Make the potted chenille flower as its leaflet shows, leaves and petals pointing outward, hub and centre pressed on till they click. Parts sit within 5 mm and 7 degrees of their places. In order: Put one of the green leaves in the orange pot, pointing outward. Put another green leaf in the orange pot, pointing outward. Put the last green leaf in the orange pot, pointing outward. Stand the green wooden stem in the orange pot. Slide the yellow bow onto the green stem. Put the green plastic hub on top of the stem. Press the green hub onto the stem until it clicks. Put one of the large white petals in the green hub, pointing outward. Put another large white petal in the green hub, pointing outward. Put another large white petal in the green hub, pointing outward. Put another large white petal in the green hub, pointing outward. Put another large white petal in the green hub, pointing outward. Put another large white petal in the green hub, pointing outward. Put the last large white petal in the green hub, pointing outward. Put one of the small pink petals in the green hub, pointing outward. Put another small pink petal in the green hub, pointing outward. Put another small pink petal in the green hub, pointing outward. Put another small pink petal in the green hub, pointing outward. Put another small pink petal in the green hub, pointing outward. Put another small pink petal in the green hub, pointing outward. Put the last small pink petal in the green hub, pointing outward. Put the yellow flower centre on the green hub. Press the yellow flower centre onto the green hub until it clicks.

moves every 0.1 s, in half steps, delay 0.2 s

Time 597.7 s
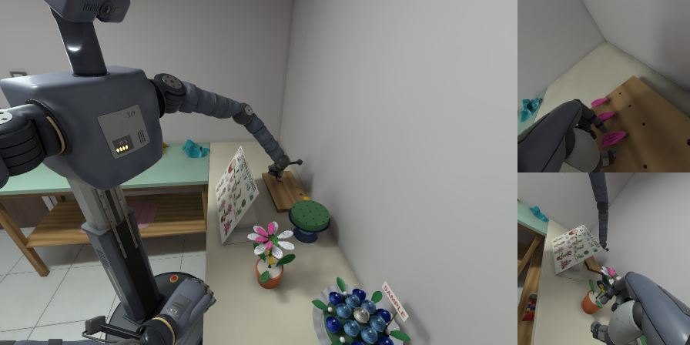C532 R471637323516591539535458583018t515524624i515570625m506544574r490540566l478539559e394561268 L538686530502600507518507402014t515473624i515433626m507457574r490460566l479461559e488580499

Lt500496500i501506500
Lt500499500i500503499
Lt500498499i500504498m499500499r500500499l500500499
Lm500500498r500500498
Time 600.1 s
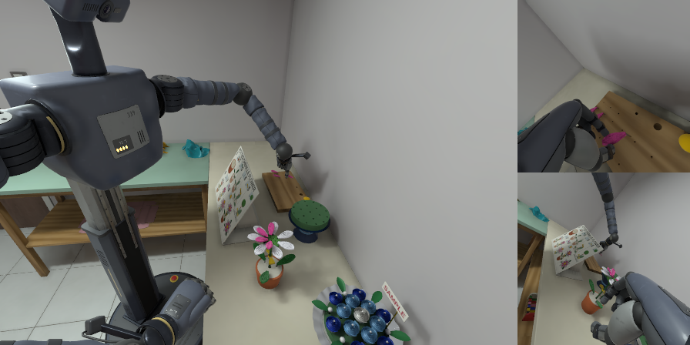C532 R471637323516591539535458583018t515524624i515570625m506544574r490540566l478539559e394561268 L547657499507600505480506402005t515469624i516440625m506456571r490459563l479461557e486562508

L519464410500554498500
L515468412498556500500e504486498
L509468413498558500500e502484500
L505470415496560502500e500482502
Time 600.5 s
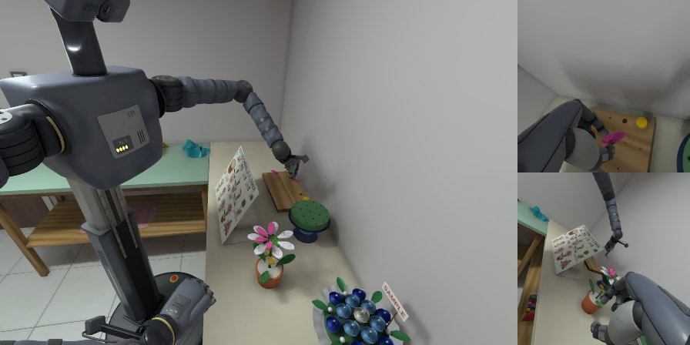C532 R471637323516591539535458583018t515524624i515570625m506544574r490540566l478539559e394561268 L551648479510599502443508418005t515468624i516440625m506456571r490459563l479461557e487559508

L500472418496560504500
L496474420496560504500
L492476422497560506500
L486478425499560510500
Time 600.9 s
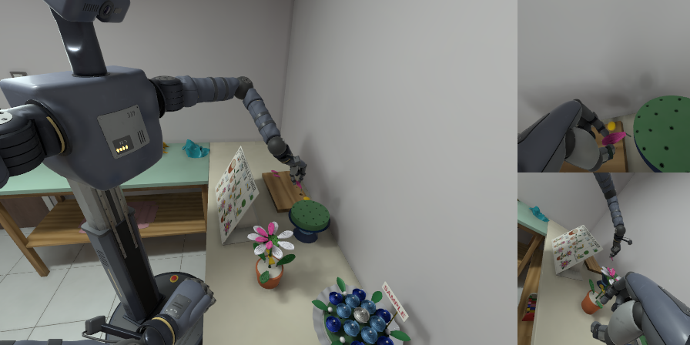C532 R471637323516591539535458583018t515524624i515570625m506544574r490540566l478539559e394561268 L552643462508600497416505446005t516468624i516440625m506456571r490459563l479461557e487555508

L482480425499560512500
L480480426501562512500e511482489
L478480426503562512500e516480482
Re502498500 L476482424503560510500e520480476
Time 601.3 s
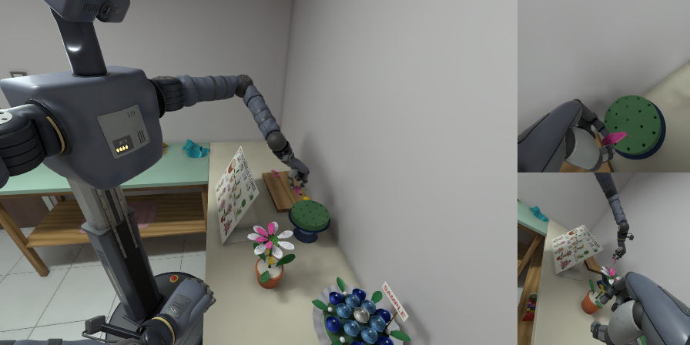C532 R471637323516591539535458583018t515524624i515570625m506544574r490540566l478539559e394561268 L549638445499600495401498489005t516468624i516440625m506456571r490459563l479461557e487553508

L476482424505560508500e523482469
L476480422504562504500e525482465
L476478420502562502500e524478463
L475478418500562502500
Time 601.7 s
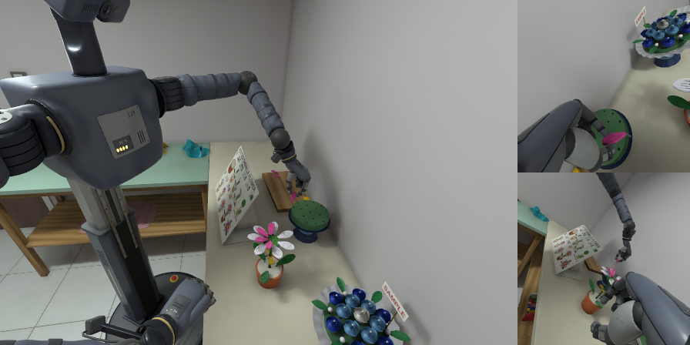C532 R471637323516591539535458583018t515524624i515570625m506544574r490540566l478539559e394561268 L543633427490599502409490540005t516468624i516441625m506456571r490459563l479461557e492549502

L475478418500560500500
L477476416498560498500
L477476416496560496500
L480478420494560497500
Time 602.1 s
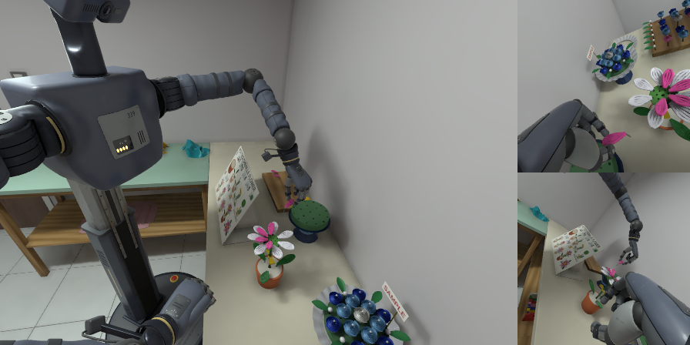C532 R471637323516591539535458583018t515524624i515570625m506544574r490540566l478539559e394561268 L537628409492599507436490576005t516468624i516441625m506456571r490459563l479461557e498545493

L480482426494562497500
L483486431492562497500
L483492437492564499500
L486496443494564499500e515536450
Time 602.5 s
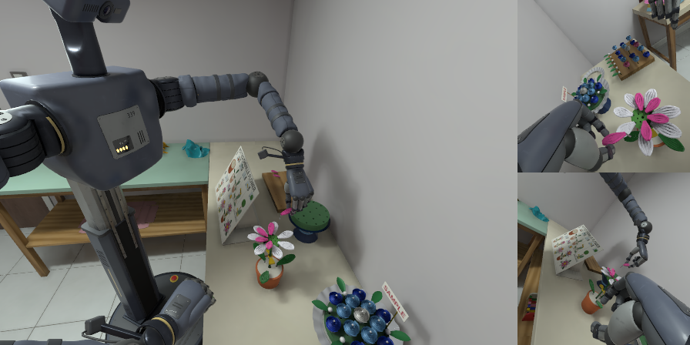C532 R471637323516591539535458583018t515524624i515570625m506544574r490540566l478539559e394561268 L533624391497600505477494597005t516468624i516441625m506456571r490459563l479461557e502546483

L487498449494564499500e514534444
L489500453492564499500e514536436
L490504457492564499500e511538431
L492506461492564499500e506532425
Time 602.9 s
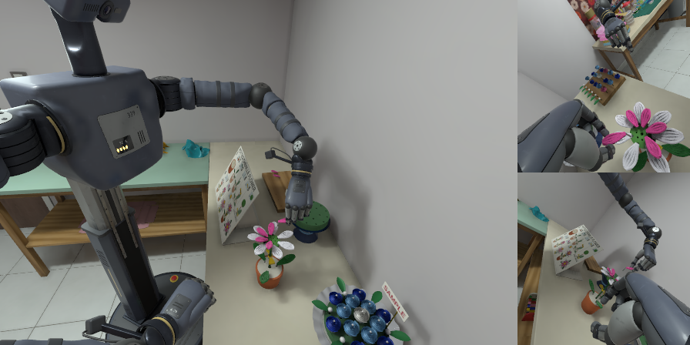C532 R471637323516591539535458583018t515524624i515570625m506544574r490540566l478539559e394561268 L530623379499600501524499597005t516468624i516441625m506456571r490459563l479461557e506554472

L493510467492564499500e504528419
L495510468494562499500
L495512472494556501500
L496526482496536500500
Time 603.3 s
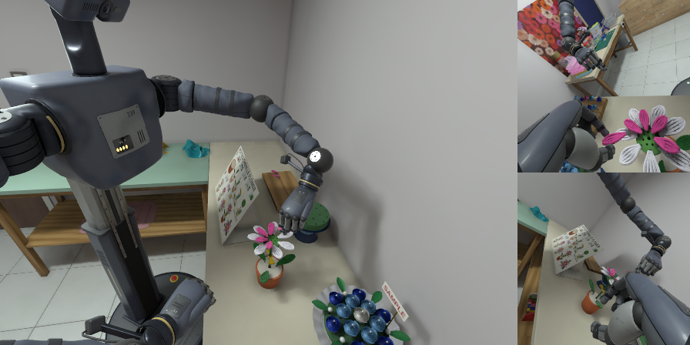C532 R471637323516591539535458583018t515524624i515570625m506544574r490540566l478539559e394561268 L529624370498600495566505575005t516468624i516441625m506456571r490459563l479461557e508561456

L497536494498516500500
L500526502
hold
hold
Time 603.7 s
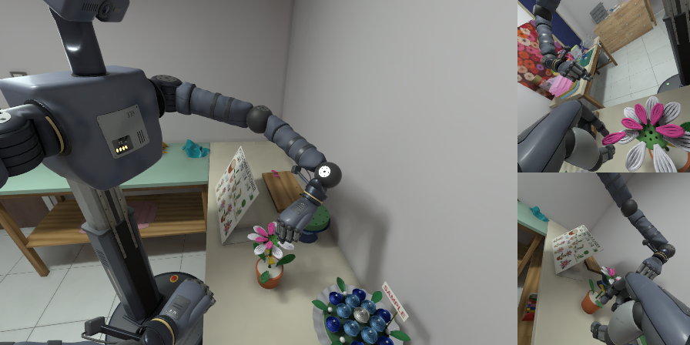C532 R471637323516591539535458583018t515524624i515570625m506544574r490540566l478539559e394561268 L528630367496600493582507557005t516468624i516441625m506456571r490459563l479461557e506566442

hold
L491508509502500498500
L484516520
L486518522502500500500
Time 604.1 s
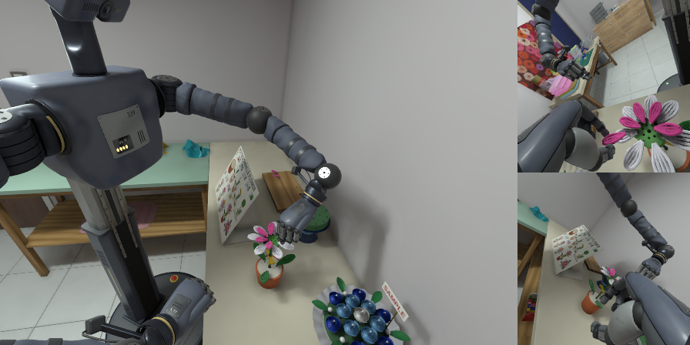C532 R471637323516591539535458583018t515524624i515570625m506544574r490540566l478539559e394561268 L528631367497600493582506558005t516468624i516441625m506456571r490459563l479461557e506567442

L491516515
L497516506
L498514500
L500510498e501498494
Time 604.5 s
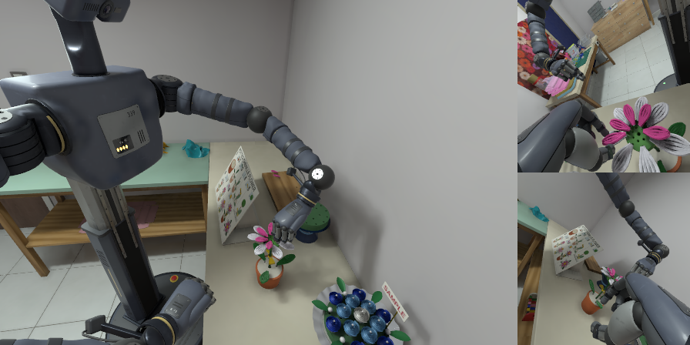C532 R471637323516591539535458583018t515524624i515570625m506544574r490540566l478539559e394561268 L525635371497600495582505558005t516468624i516441625m506456571r490459563l479461557e506568447

L500510500
L500508500
L500510502
L500506500
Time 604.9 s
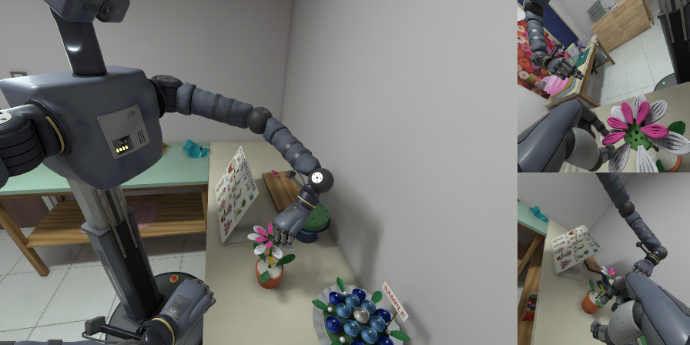C532 R471637323516591539535458583018t515524624i515570625m506544574r490540566l478539559e394561268 L525637371497600495582505558005t516468624i516441625m506456571r490459563l479461557e506569446

hold
hold
hold
hold
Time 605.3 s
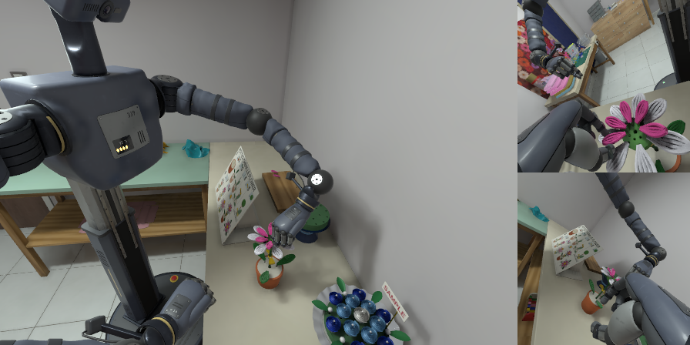C532 R471637323516591539535458583018t515524624i515570625m506544574r490540566l478539559e394561268 L525638371497600495582505558005t516468624i516441625m506456571r490459563l479461557e506570446

L500500502
hold
L500502500
L500506500
L500508500
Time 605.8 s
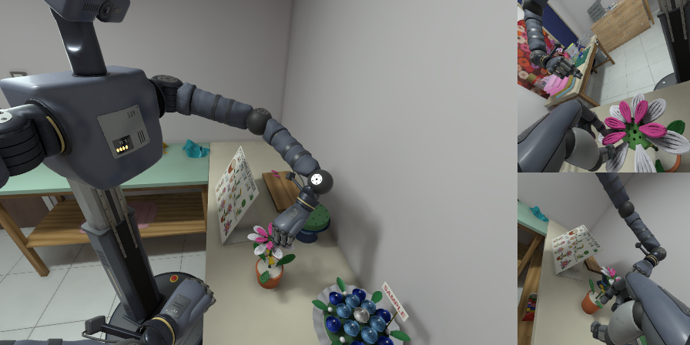C532 R471637323516591539535458583018t515524624i515570625m506544574r490540566l478539559e394561268 L525638371497600495582505558005t516468624i516441625m506456571r490459563l479461557e506570446

hold
hold
hold
Lt500498500i500502500
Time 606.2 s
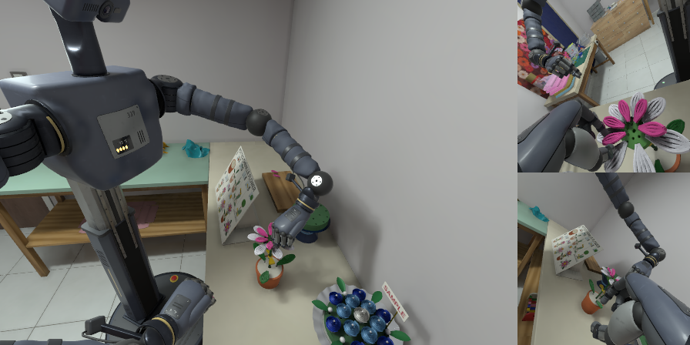C532 R471637323516591539535458583018t515524624i515570625m506544574r490540566l478539559e394561268 L525639371497600495582505558005t516468624i516441625m506456571r490459563l479461557e506570445

Lt500499500i500501500
Lt500501500i500499500
Lt500503500i500497500
Lt500504500i500496500
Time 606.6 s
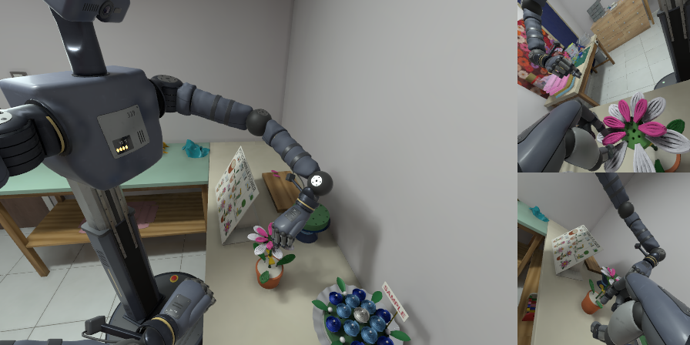C532 R471637323516591539535458583018t515524624i515570625m506544574r490540566l478539559e394561268 L525639371497600495582505558005t515469624i516440626m506456571r490459563l479461557e506570445

hold
Lt500501500i499497500m500500501r500500501l500500501
Lm500500502r500500502
Li499498500m500500502l500500502
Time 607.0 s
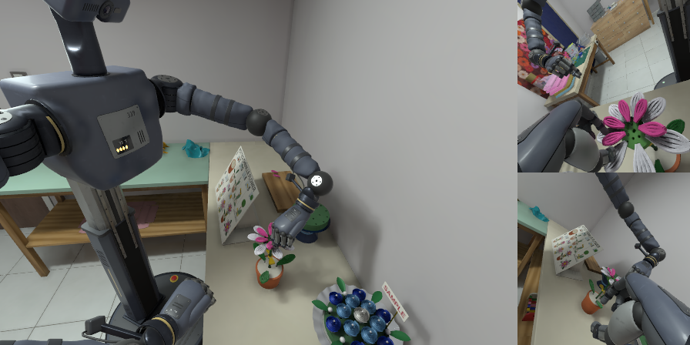C532 R471637323516591539535458583018t515524624i515570625m506544574r490540566l478539559e394561268 L525639371497600495582505558011t515472624i516436626m506456571r490459563l479461557e506570445

Lm500500502
L500494500m500500502r500501501
L500480502
L500470504500498500500
L499470506500494500500
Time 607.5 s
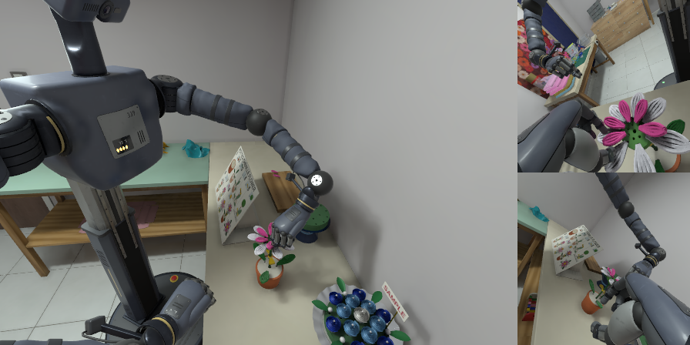C532 R471637323516591539535458583018t515524624i515570625m506544574r490540566l478539559e394561268 L525639371497600495582505558012t515472624i515434626m506456574r490460565l479461559e506570445

L497476510500482498500
L496486522498466498500
L498494534498452498500e499482591
L501498544500442498500e496476593
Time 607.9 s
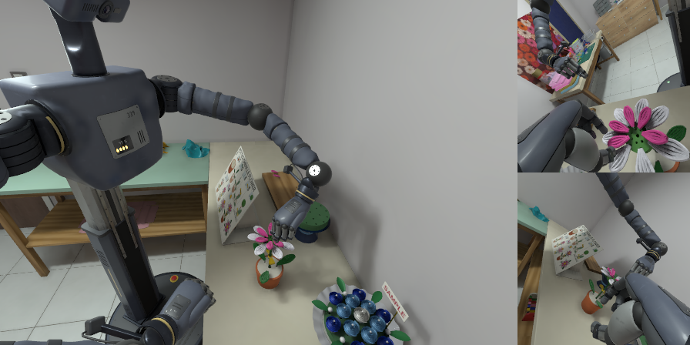C532 R471637323516591539535458583018t515524624i515570625m506544574r490540566l478539559e394561268 L525633372498600495578505563012t515472624i515434626m506456574r490460566l479461559e507567451

L503500548504438500500
L507502550504436502500
L513504549506436503500
L515506549507436505500e486462556
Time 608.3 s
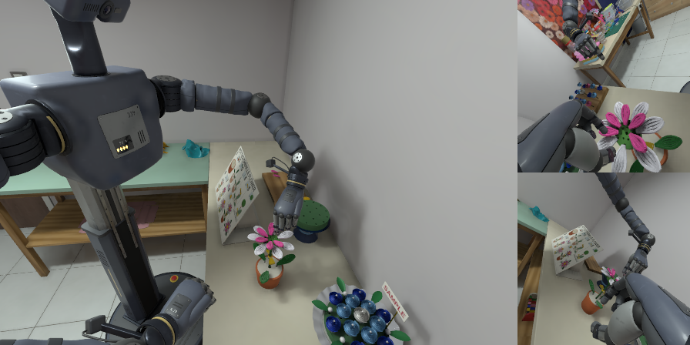C532 R471637323516591539535458583018t515524624i515570625m506544574r490540566l478539559e394561268 L525633381502600496546503589012t515472624i515434626m506456574r490460566l479461559e505563471

L519506550507436505500
L521506552507438507500
L522508554507438509500
L524510554505436512500
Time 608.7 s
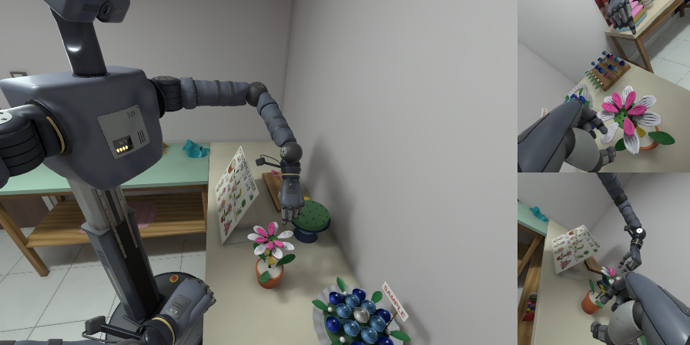C532 R471637323516591539535458583018t515524624i515570625m506544574r490540566l478539559e394561268 L529634394499600501494499600012t515472624i515434626m506456574r490460566l479461559e502555483

L526510556503436512500e487476528
L526512560503436512500e488482523
L526512562503436510500e483494532
L527514568501436508500e480506536
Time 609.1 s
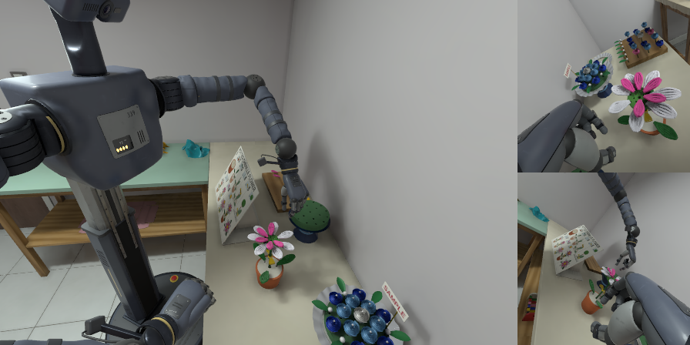C532 R471637323516591539535458583018t515524624i515570625m506544574r490540566l478539559e394561268 L534636406490599502449493586012t515472624i515434626m506456574r490460566l479461559e499550490

L525516572499436506500
L524516574500438504500
L522520578500438504500
L523524582500438502500
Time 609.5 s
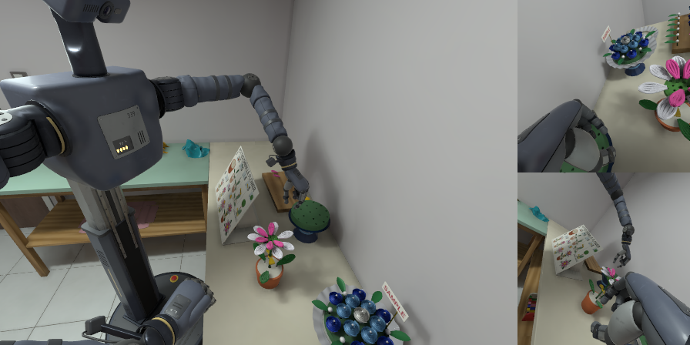C532 R471637323516591539535458583018t515524624i515570625m506544574r490540566l478539559e394561268 L540639421485599496416489553012t515472624i515434626m506456574r490460566l479461559e495550498

L521524586502440500500
L519526590506442497500e480508524
L518528593508444495500
L516530593510448495500
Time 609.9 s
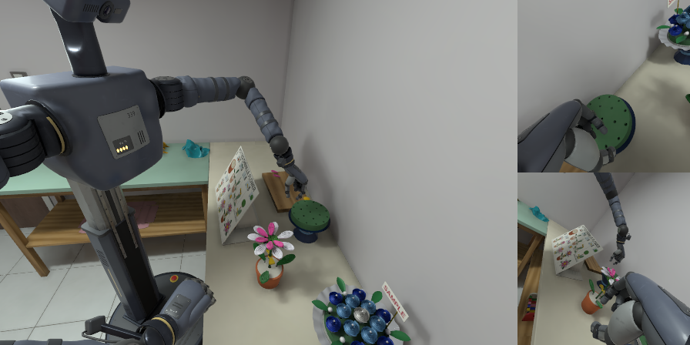C532 R471637323516591539535458583018t515524624i515570625m506544574r490540566l478539559e394561268 L544644436486599490402488515012t515472624i515434626m506456574r490460566l479461559e489554505

L514530595510448497500
L510528595510446497500
L506528594510444497500e496508502
L501526592508444499500e498506500
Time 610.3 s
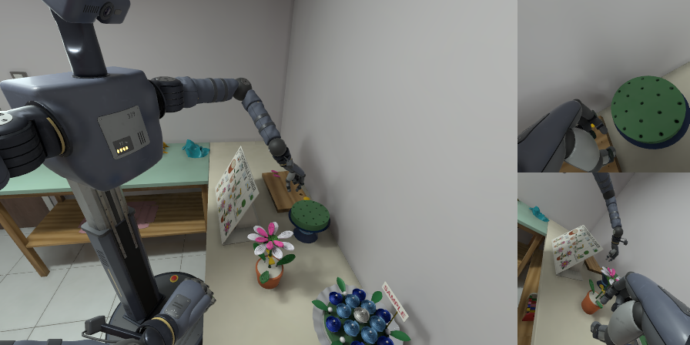C532 R471637323516591539535458583018t515524624i515570625m506544574r490540566l478539559e394561268 L548651460494600493405492469012t515472624i515434626m506456574r490460566l479461559e486557509

L497524591508444499500e498508500
L493522589508442499500e502508498
L491518587508440499500
L487516586506440499500
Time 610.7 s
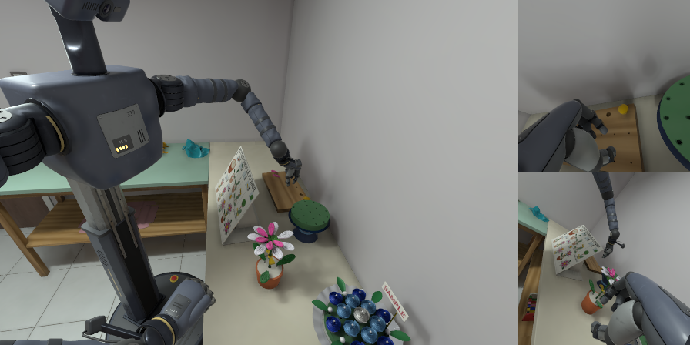C532 R471637323516591539535458583018t515524624i515570625m506544574r490540566l478539559e394561268 L549656478497600496423495436012t515472624i515434626m506456574r490460566l479461559e485559510

L485516584506440499500
L483516584506440499500
L480514582506440497500
L479514585506442497500
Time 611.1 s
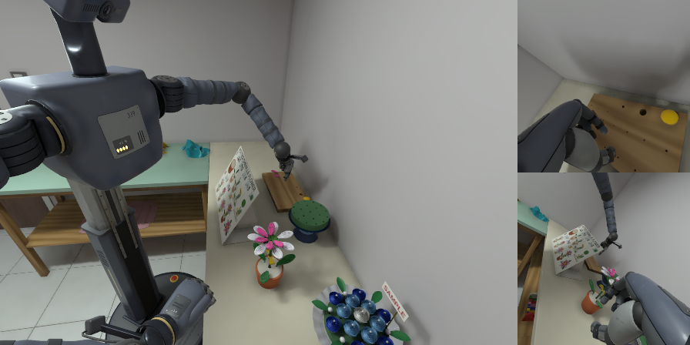C532 R471637323516591539535458583018t515524624i515570625m506544574r490540566l478539559e394561268 L546660499498600500465499406012t515472624i515434626m506456574r490460566l479461559e485561510

L477516591506446499500e500508496
L474516597506450499500e502510496
L474518599506462495500e492512505
L472520601505478493500e483510514
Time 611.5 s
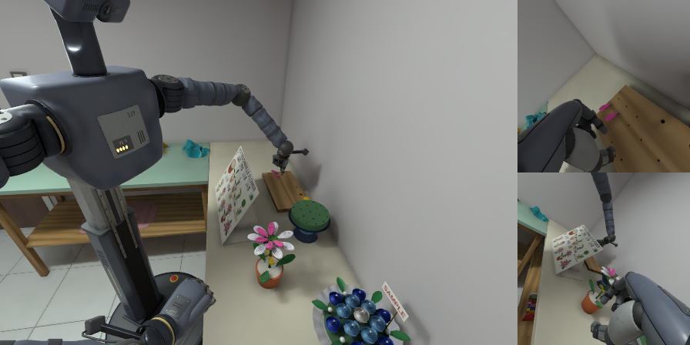C532 R471637323516591539535458583018t515524624i515570625m506544574r490540566l478539559e394561268 L541664519499600503507503400012t515472624i515434626m506456574r490460566l479461559e485563509

L475524589503494494500
L484536558504504496500
L493536529502506498500
L499520508
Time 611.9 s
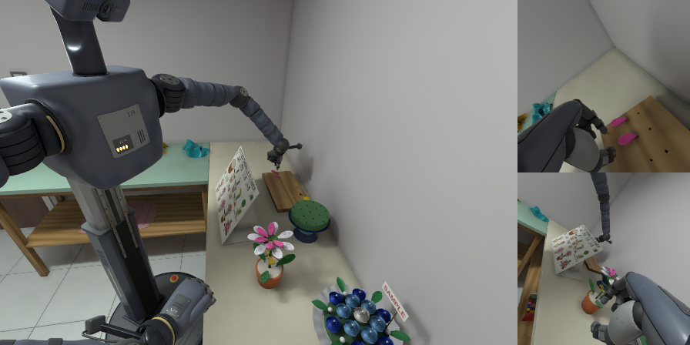C532 R471637323516591539535458583018t515524624i515570625m506544574r490540566l478539559e394561268 L536668537502600506521505402012t515472624i515434626m506456574r490460566l479461559e482566511

L500504500502502500500
hold
hold
L502522502498500500500t500503500i500497500
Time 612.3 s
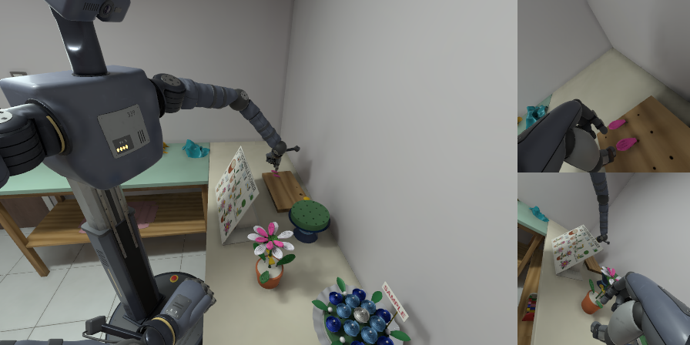C532 R472637323516591539535458583018t515524624i515570625m506544574r490540566l478539559e394561268 L535673541503600507518507402012t515472624i515434626m506456574r490460566l479461559e482569510

L504544504
L504550504
L502546504500502500500
L500536502
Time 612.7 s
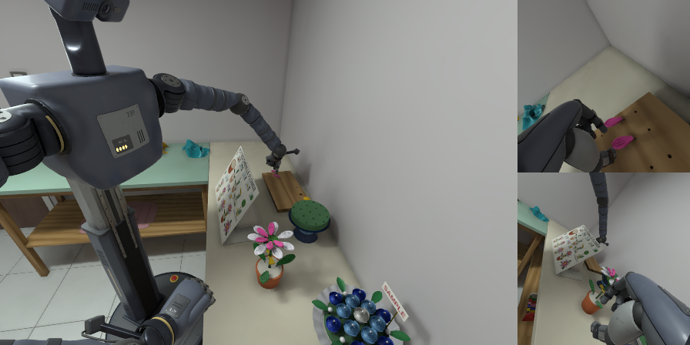C532 R471637323516591539535458583018t515524624i515570625m506544574r490540566l478539559e394561268 L535679542503600507518506402015t515474624i515432626m506456574r490460566l479461559e484573508

L498524502500500500500
L498512500
L500504500
hold
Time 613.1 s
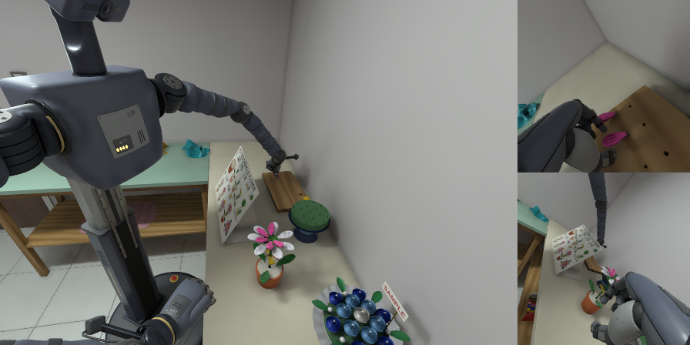C532 R471637323516591539535458583018t515524624i515570625m506544574r490540566l478539559e394561268 L536686542503600506518506402016t515475624i515431626m506456574r490460566l479461559e485580502

L500500500
Lt500495500i500506500
Lt500494500
Lt500494500i500507500
Lt500495500i501507500
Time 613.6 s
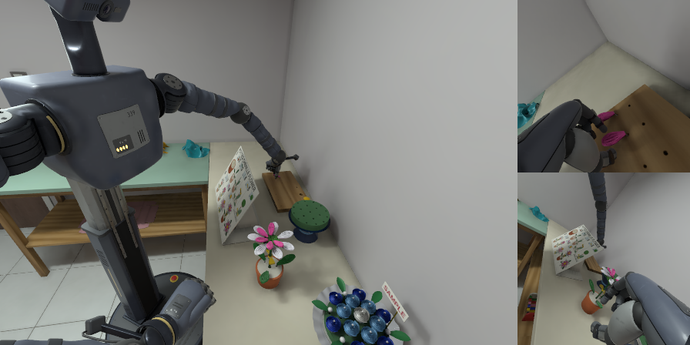C532 R471637323516591539535458583018t515524624i515570625m506544574r490540566l478539559e394561268 L536686542503600506518506402015t515474625i515432626m506456574r490460566l479461559e485581502

Lt500495500i501507500
Lt500497499i501505498m500500499
Li500504498m500500498r500499499l500500499
Li500503498m500500497r500499498l500500498
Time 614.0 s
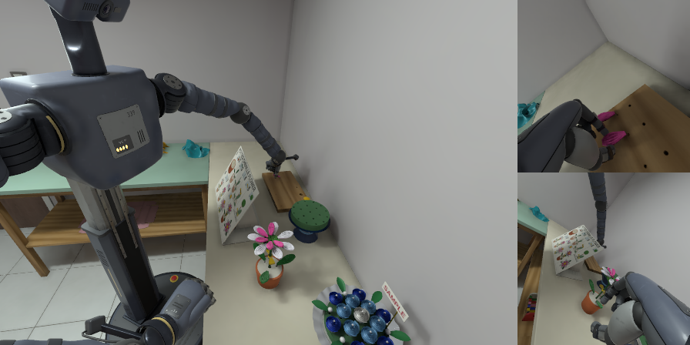C532 R471637323516591539535458583018t515524624i515570625m506544574r490540566l478539559e394561268 L536686542503600506518506402007t515469625i516439627m506456574r490460566l479461559e485581502

Li500502499
hold
hold
Lt500499500i500501500
